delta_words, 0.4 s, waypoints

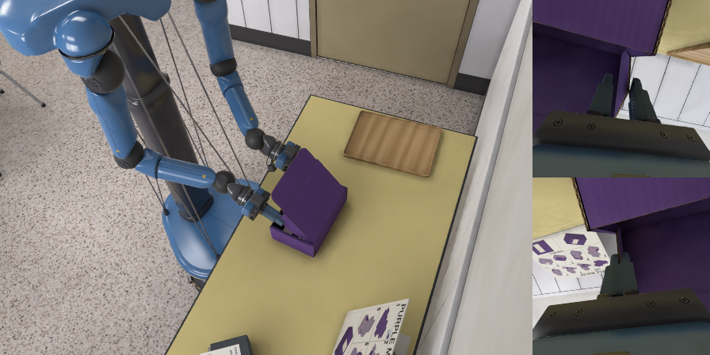R -93 1301 761, 80 31 -51, 55 -5 83, 2. L 18 1303 951, 84 31 -44, 45 6 89, 27. Base. Camera 2189, -9 81 58, 99 11 0

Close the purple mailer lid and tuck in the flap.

R near 1 tipaway 0 close 2 L right 0 tipaway 0 open 29 B500500500
